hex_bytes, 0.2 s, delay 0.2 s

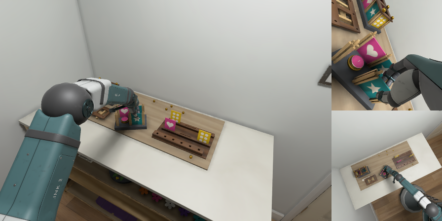R -126 623 748, 23 97 6, -11 -3 99, 18, tips 15 30 124, 24 63 125, 7 63 125. Base. Camera 724, 3 62 79, 100 -4 0

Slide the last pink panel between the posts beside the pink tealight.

79F8037088057FE80FC7E8087ED80080081880080080C800800800800
